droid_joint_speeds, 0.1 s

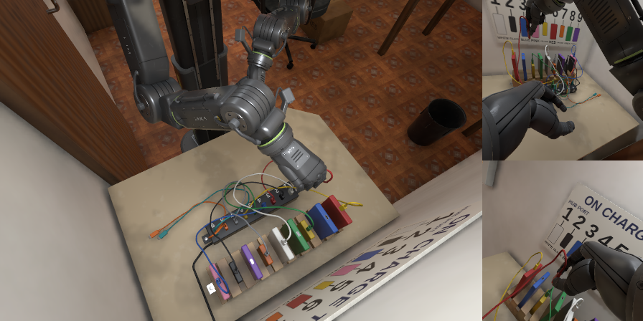R joints 28 13 -16 106 21 -74 16, 599 -117 282, 23 22 -95, 95 16 27, 1, tips 13 29 104, 14 48 105, 6 38 53, -9 34 48, -18 34 44. L joints 3 15 -52 128 12 -64 68, 313 -115 205, -19 -72 -66, -98 17 10, 11, tips 13 -23 104, 13 -56 106, 5 -37 62, -8 -34 55, -18 -33 50. Torso joints 935. Base. Camera 671 -340 759, -35 25 -90, 57 82 1

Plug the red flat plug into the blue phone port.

[0.59, -0.04, -0.44, -1.16, 0.10, 0.23, 0.48, 1.00, 0.000, 0.000, 0.000, 0.000, 0.000, 0.000, 0.000, 0.000, 0.000, 0.000, 0.000, 0.000, 0.000, 0.000, 0.000, -0.01, 0.00, -0.01, 0.00, -0.01, 0.01, 0.00, 0.86, 0.000, 0.000, 0.000, 0.000, 0.000, 0.000, 0.000, 0.000, 0.000, 0.000, 0.000, 0.000, 0.000, 0.000, 0.000, 0.002, 0.000, 0.000, 0.00]
